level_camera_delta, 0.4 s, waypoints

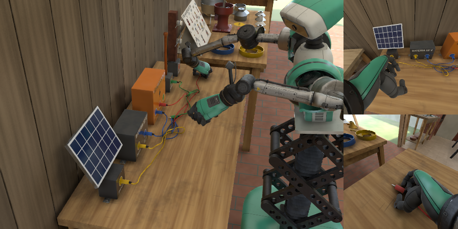R 174 990 1996, -5 89 44, 100 2 9, 15, tips 17 26 106, 17 68 107, 6 44 74, -10 40 66, -21 39 59. L 111 730 1137, -8 91 42, 98 -1 20, 15, tips 17 -26 107, 17 -68 107, 6 -43 74, -10 -40 66, -21 -39 60. Base. Camera 1807, 0 53 85, 100 0 0

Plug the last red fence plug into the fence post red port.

R499501500500500500493t500505500i500495500m500500500r500500499l500500500 L500500500500500500499t500500500i500500500r500499500l500500500 B500500500
